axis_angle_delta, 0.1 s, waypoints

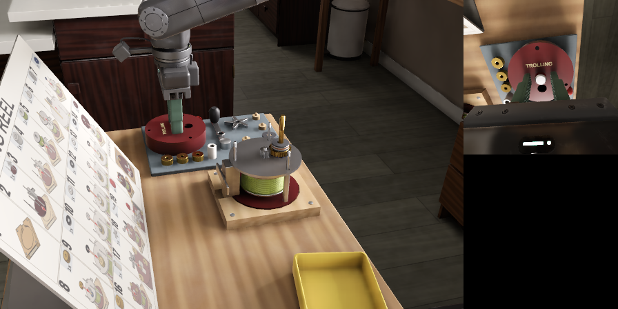R 762 -11 48, 0 0 -100, 42 -91 0, 34. Camera 480 811 515, 17 -83 -53, -98 -21 1

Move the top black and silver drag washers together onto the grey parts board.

position: 0.1 0.0 0.5; rotation: -0.11 -0.27 0.96 0.5
